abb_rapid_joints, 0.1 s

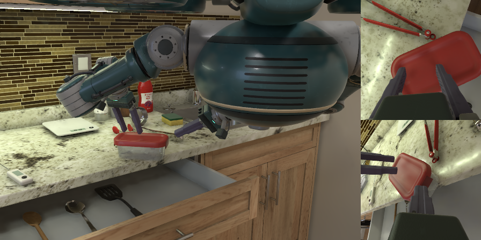R joints 57 1 -89 76 -124 23 -120, 339 224 1003, 20 84 -49, 41 -53 -74, 0. L joints -4 61 14 103 70 -80 -14, 344 380 1007, 39 -16 -91, -33 -94 3, 50. Torso joints 665. Camera -714 71 1328, 96 14 -26, 14 -99 1
T_ROB_R: MoveAbsJ [57.5,0.7,-89.0,76.1,-123.6,22.6,-119.5], vmax, fine, tool0;
T_ROB_R: g_MoveTo 0.0;
T_ROB_L: MoveAbsJ [-4.5,60.7,14.2,102.7,70.4,-80.0,-14.3], vmax, fine, tool0;
T_ROB_L: g_MoveTo 49.8;
Set_torso [665.1];

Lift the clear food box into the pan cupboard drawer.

T_ROB_R: MoveAbsJ [59.8,-0.3,-92.7,73.0,-118.4,18.6,-125.9], vmax, fine, tool0;
T_ROB_R: g_MoveTo 0.3;
T_ROB_L: MoveAbsJ [-5.2,61.0,18.0,93.2,75.3,-79.1,-24.5], vmax, fine, tool0;
T_ROB_L: g_MoveTo 9.8;
